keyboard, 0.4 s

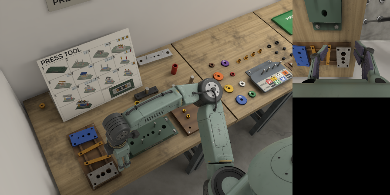R -45 985 399, 1 100 0, 52 0 -85, 76. Base. Camera 1931, 5 82 57, 100 -6 0

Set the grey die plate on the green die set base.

> a56 f18 s46
